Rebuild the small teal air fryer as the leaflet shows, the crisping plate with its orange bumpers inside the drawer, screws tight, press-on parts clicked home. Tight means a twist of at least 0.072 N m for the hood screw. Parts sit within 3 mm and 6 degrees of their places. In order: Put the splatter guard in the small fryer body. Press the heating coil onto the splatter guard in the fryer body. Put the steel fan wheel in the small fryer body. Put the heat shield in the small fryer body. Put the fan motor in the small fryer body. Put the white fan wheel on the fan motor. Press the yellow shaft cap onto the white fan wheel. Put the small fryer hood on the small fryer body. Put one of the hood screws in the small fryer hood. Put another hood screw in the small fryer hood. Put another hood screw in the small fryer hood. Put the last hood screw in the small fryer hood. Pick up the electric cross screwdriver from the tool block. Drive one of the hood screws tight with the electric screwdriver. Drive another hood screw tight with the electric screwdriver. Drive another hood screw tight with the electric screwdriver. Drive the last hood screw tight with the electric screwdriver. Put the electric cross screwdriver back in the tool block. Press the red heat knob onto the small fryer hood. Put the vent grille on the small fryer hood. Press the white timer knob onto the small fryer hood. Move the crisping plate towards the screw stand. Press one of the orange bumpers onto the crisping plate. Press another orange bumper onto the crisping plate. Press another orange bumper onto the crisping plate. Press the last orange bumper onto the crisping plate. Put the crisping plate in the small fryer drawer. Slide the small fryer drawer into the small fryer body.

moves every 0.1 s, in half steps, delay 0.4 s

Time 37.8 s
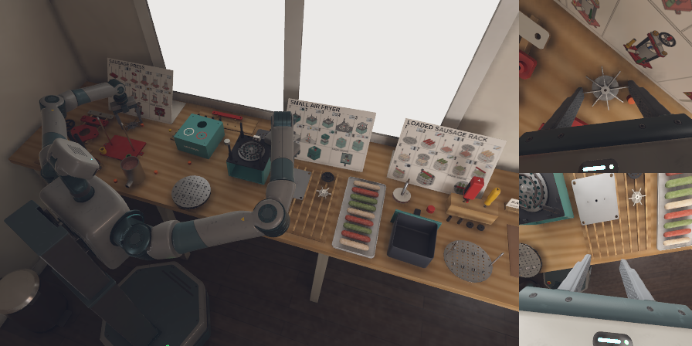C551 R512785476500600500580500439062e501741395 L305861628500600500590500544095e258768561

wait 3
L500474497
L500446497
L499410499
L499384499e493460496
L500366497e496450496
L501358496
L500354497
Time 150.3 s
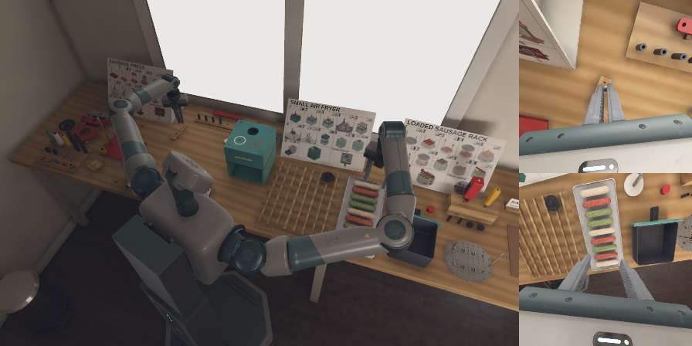C551 R601785461500600500580500440062e590741379 L380845617500600501600500503008e341761542

L583432405e504470499
L585436404497504500500
L586440402
L587444401499504499500
L590446401499504499500
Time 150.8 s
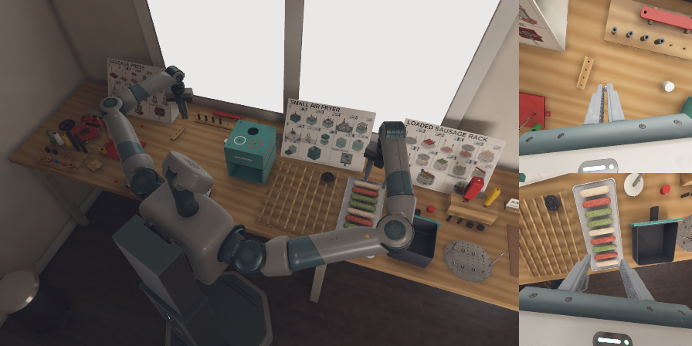C551 R601785461500600500580500440062e590741379 L391827605500600501600500502008e336756539

L590448401e538468515
L589450399497504500500e541462515
L590452398
L590454398497504500500
L590456398499504499500
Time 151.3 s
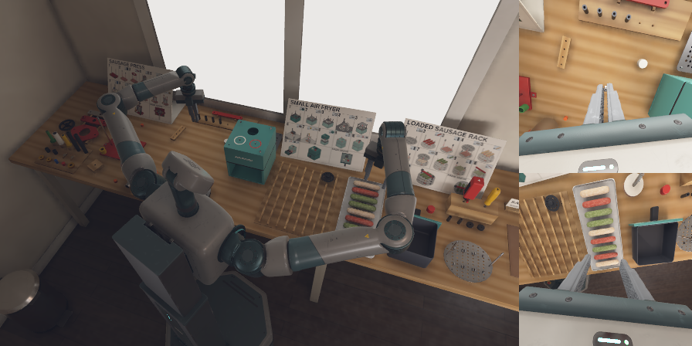C551 R601785461500600500580500440062e590741379 L411814584500600501600500499008e337750539

L590460398499504499500e569456518
L592462396499504499500
L592464396
L590472398499504499500
L586480402
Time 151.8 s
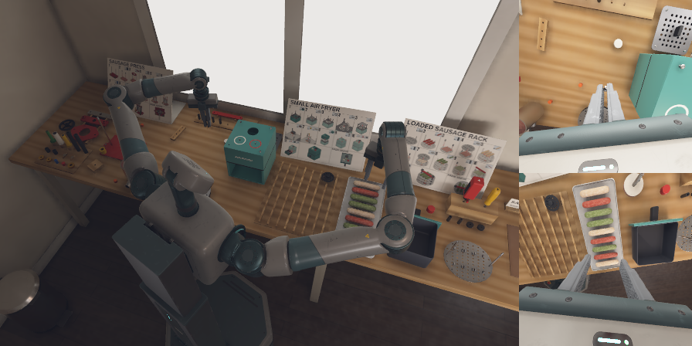C551 R601785461500600500580500440062e590741379 L429804563499600501600501497008e347743542

L569496422e576472511
L546510445497502500500e557484508
L524514470
hold
hold
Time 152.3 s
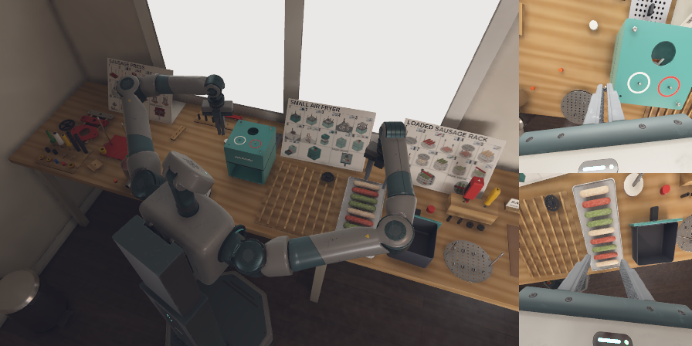C551 R601785461500600500580500440062e590741379 L448797543500600501600500494008e363734545

hold
hold
hold
hold
hold
